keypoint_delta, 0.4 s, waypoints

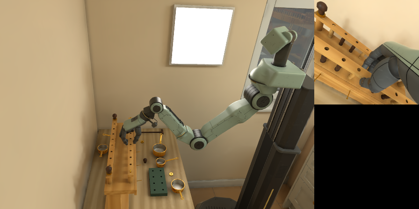R -104 830 994, -5 100 0, -99 -5 -9, 22, tips 19 37 148, 30 77 150, 8 78 149, -13 52 67. Base. Camera 1147, 3 51 86, 100 -5 0

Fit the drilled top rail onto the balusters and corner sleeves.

R500505500485498499514500501t500508498i499495499m500495498r500499501 B500500500
